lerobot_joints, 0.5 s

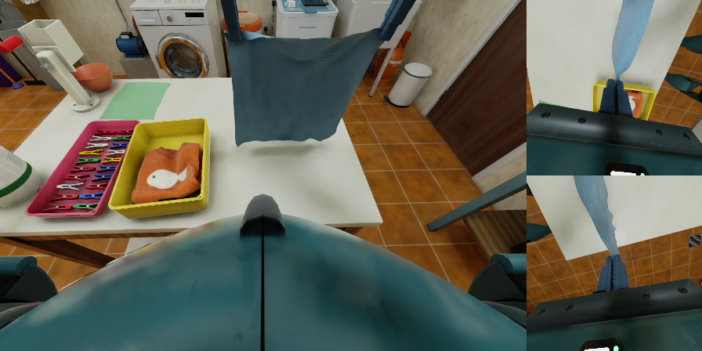R joints 114 40 -90 76 -74 101 -52, 531 -230 1208, 9 10 -99, 100 1 10, 2. L joints 112 16 -87 70 -74 99 -33, 523 52 1210, 9 -9 -99, -100 -1 -9, 2. Torso joints 437. Base. Head 0 55. Camera 102 0 1354, 57 0 -82, 0 -100 0
{"right_j1.pos": 113.9, "right_j2.pos": 39.9, "right_j3.pos": -90.3, "right_j4.pos": 76.5, "right_j5.pos": -74.2, "right_j6.pos": 101.0, "right_j7.pos": -51.8, "right_grip.pos": 2, "left_j1.pos": 112.3, "left_j2.pos": 16.5, "left_j3.pos": -86.7, "left_j4.pos": 69.7, "left_j5.pos": -74.0, "left_j6.pos": 99.1, "left_j7.pos": -33.4, "left_grip.pos": 2, "t1.pos": 436.9, "forward.pos": 0.0, "left.pos": 0.0, "turn_left.pos": 0.0, "pan.pos": -0.1, "tilt.pos": 55.0}

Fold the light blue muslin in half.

{"right_j1.pos": 112.4, "right_j2.pos": 43.2, "right_j3.pos": -90.3, "right_j4.pos": 83.1, "right_j5.pos": -75.0, "right_j6.pos": 98.5, "right_j7.pos": -49.1, "right_grip.pos": 0, "left_j1.pos": 110.8, "left_j2.pos": 19.1, "left_j3.pos": -87.1, "left_j4.pos": 76.6, "left_j5.pos": -75.1, "left_j6.pos": 96.4, "left_j7.pos": -30.0, "left_grip.pos": 0, "t1.pos": 436.9, "forward.pos": 0.0, "left.pos": 0.1, "turn_left.pos": 0.0, "pan.pos": -0.2, "tilt.pos": 55.0}
